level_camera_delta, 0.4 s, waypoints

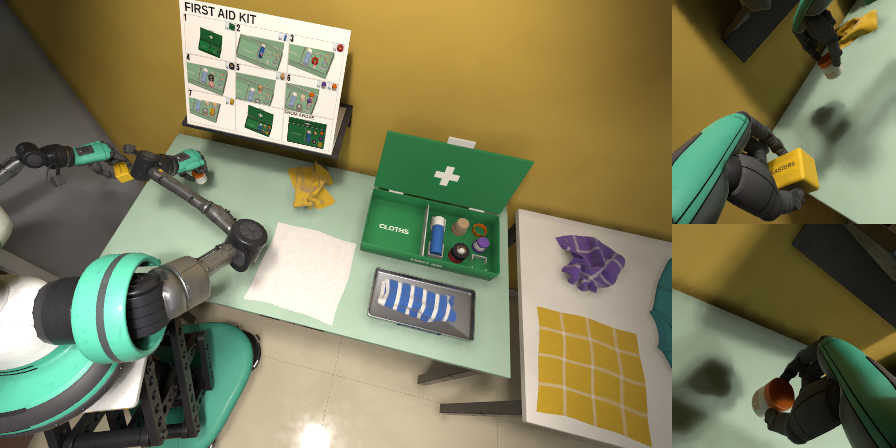R -401 890 671, 7 99 12, 55 -14 82, 20, tips 16 22 124, 15 69 125, 6 45 62, -10 43 56, -22 42 51. L -636 883 666, 21 96 17, -77 27 -58, 24, tips 15 -18 125, 15 -70 125, 6 -45 62, -10 -43 56, -22 -42 51. Base. Camera 1019, 5 87 48, 100 -5 0

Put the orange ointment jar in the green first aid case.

R503495494500501500485t500516497i502484496m500500500r500500500l501499501 L500500500500500500485t501484497i502516496m500501501r500500500l500500500 B500500500
